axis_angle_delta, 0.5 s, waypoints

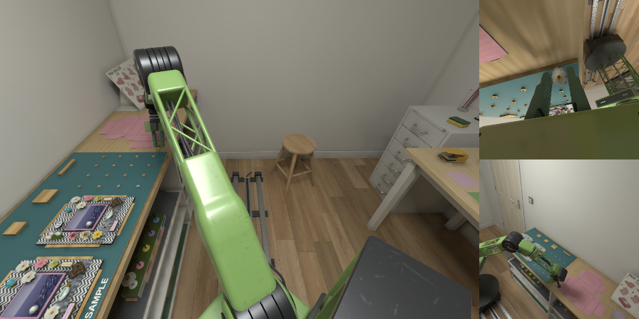R 909 -241 35, -33 31 -89, -74 -67 3, 28. Base. Camera -1 130 671, 52 -58 -63, -74 -67 0

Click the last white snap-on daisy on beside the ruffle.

position: -5.2 10.2 3.0; rotation: -0.80 -0.29 -0.53 28.2; gripper: 2.7
base: 0.0 0.0 0.0
